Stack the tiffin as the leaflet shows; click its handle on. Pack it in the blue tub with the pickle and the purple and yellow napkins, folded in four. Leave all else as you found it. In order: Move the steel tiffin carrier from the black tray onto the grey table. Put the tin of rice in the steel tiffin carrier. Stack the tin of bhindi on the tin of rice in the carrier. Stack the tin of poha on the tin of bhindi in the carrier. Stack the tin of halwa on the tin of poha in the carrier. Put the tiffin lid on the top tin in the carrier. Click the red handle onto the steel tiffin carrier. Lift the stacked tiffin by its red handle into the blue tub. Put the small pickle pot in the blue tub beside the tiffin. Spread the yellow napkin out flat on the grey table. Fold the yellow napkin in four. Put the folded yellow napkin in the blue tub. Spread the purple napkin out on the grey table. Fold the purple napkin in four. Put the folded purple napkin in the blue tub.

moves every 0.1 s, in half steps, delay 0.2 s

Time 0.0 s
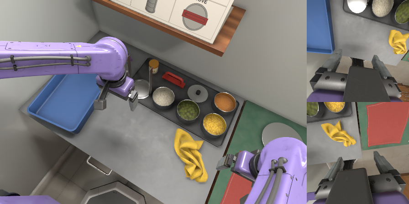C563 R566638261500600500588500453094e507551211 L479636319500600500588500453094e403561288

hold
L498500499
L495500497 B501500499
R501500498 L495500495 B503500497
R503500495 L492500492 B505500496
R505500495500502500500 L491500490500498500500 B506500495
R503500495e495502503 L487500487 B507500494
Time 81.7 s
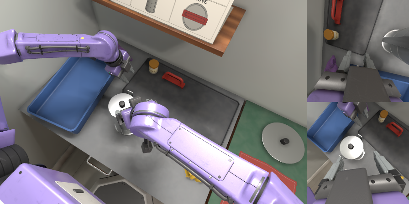C563 R491638312475582552591501542094e559570227 L483663363528595514456525414041e388594328

R536490463507468502500 L592544523519502504500
R528492471505476503500 L592542523519502504500
R520494481502482501500 L594540525519502504500e606516505
R510496489 L594534525517500502500e605524502
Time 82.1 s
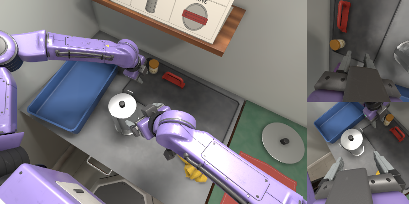C563 R498636305463579549580500560094e572580218 L498670368525594524455533417041e406593332

L597528526515500503500e604530496
L597522528
R500500500 L599516528507502502500
L597514526
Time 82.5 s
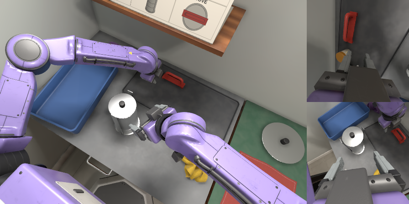C563 R500635304460579547576500564094e576584214 L514676372523592532453539421041e423596332

L590514526505502503500
L575516523
L558518519
L534518514
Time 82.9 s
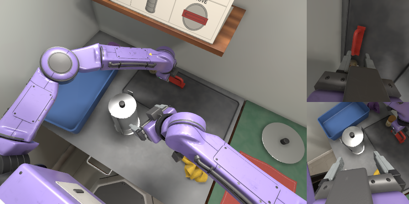C563 R500635304460579547576500564094e576584214 L529679377521592534452540422041e441603329

L519516510
L508510506
hold
hold
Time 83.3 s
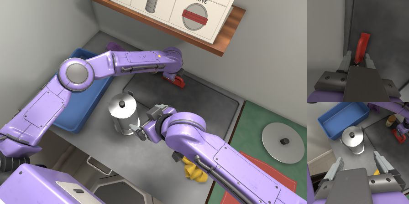C563 R500635304460579547577500564094e576584214 L535681379521592534452540422041e450610325

hold
L500504502500502500489
L501508504
L503516505
L504522507
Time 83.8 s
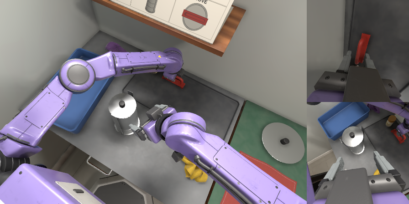C563 R500635304460579547576500564094e576584214 L536682379521591535452541422035e450611325

L504526509
L505528511
L504524509
L504516507
